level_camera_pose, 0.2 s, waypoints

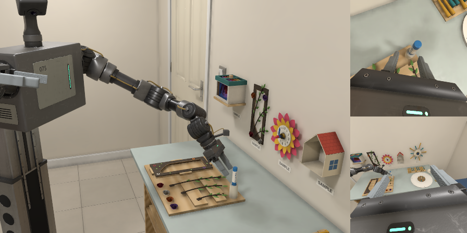R -309 165 719, 96 19 21, 24 -15 -96, 110. L 218 644 1190, 57 78 -25, -40 0 -92, 50. Base. Camera 770, 0 33 94, 100 0 0
R423541430596519521524485404110 L555661547557578475460500408050 B500500500

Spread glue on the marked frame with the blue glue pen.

L559664543557578475460500408050
